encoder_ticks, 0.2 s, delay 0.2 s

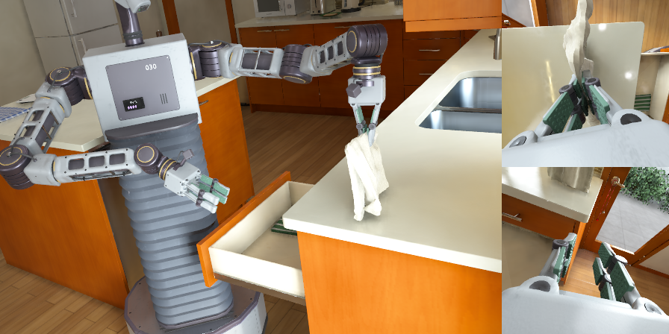R joints 62 28 -84 107 -160 37 50, 582 150 948, 58 69 -44, 77 -64 0, 41. L joints 84 44 -54 44 69 -102 -35, 724 530 1090, 12 -10 -99, -51 -86 3, 3. Torso joints 344. Camera 1808 94 1546, -91 12 -39, 19 97 -14
2748,2368,1096,3264,233,2467,2614,41,3005,2551,1437,2551,2839,891,1654,3,344

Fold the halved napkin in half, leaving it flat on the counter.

2748,2368,1096,3264,233,2468,2614,41,2993,2555,1462,2573,2835,876,1861,2,344
